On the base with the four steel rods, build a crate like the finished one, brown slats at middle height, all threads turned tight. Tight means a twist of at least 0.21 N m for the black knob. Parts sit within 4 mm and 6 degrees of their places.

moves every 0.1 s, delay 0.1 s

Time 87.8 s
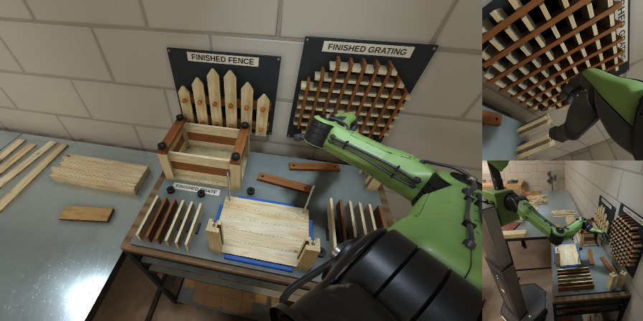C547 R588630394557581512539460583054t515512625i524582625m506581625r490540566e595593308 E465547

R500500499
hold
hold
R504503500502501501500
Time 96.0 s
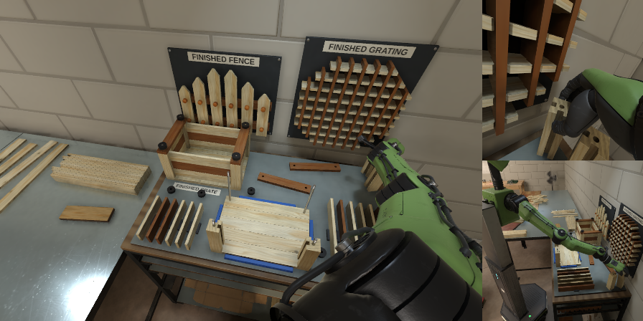C547 R636664409512588546585467541032t515524624i523570625m506570625r490542556e585602313 E465547

R500494496502500499500
R500494495502500500500
R500494495503500500500
R501492495503500501500
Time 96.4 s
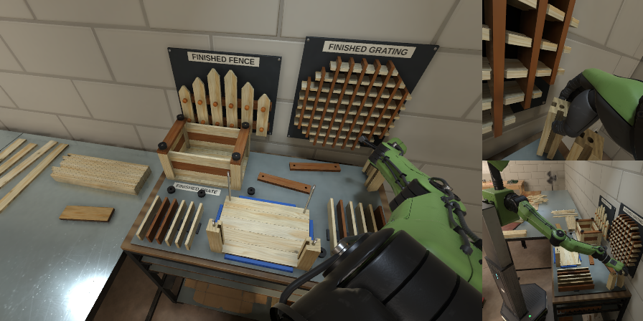C547 R636661407513587548585465539032t515524624i523570625m506570625r490542556e590600308 E465547

R500491495504501501500
R496493495506502504500
R490496495508504508500
R485499495510505511500
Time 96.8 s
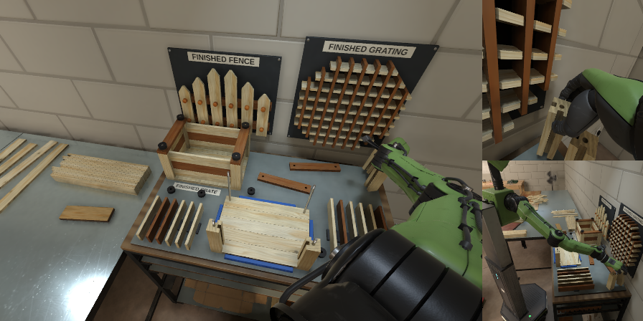C547 R634658405510583555588467533032t515524624i523570625m506570625r490542556e596597304 E465547

R481501496511504514500
R478501496509501513500
R474497496505495509500
R475494497500490503500
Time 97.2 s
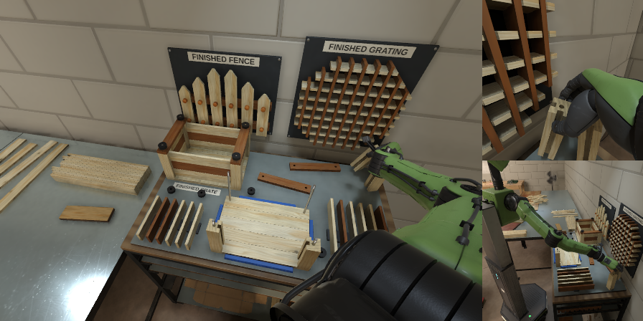C547 R625657404496576565593479530032t515524624i523570625m506570625r490542556e601592301 E465547

R480494499496486497500
R485494501494485493500
R487494501493485491500
R487494501493485490500
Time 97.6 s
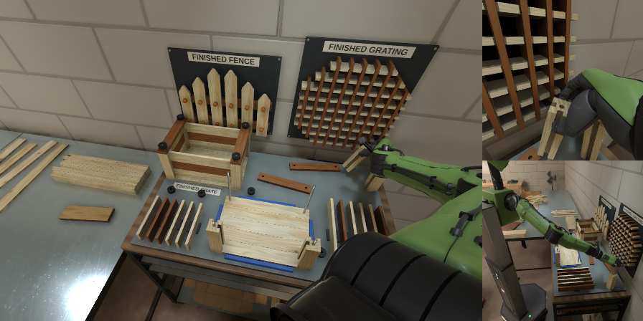C547 R617655404490581558583475550032t515524624i523570625m506570625r490542556e604584302 E465547

R487495501493485490500
R486496500493485490500
R486497500493485491500
R485497501493485491500
